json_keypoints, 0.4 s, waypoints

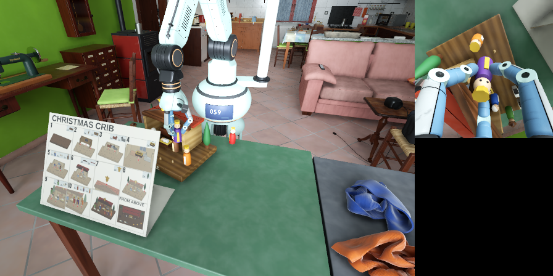R 448 -121 170, 3 5 -100, 15 -99 -4, 21, tips 0 -18 146, 16 9 146, -17 10 146. Base. Camera 1088 76 559, -84 -11 -54, -14 99 0
{"arm": {"points": [445.2, -126.7, 289.8, 445.3, -100.5, 170.9, 451.3, -141.4, 169.0], "thumb": [0.0, -18.2, 146.0], "index": [15.6, 9.1, 146.2], "middle": [-17.2, 9.9, 146.1]}, "base": [0.0, 0.0, 0.000]}

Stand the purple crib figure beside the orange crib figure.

{"arm": {"points": [460.5, -154.8, 232.0, 470.7, -136.2, 113.2, 455.2, -157.5, 111.4], "thumb": [0.0, -8.1, 141.6], "index": [2.8, 1.4, 139.5], "middle": [-4.1, 2.5, 139.7]}, "base": [0.3, 0.1, 0.000]}
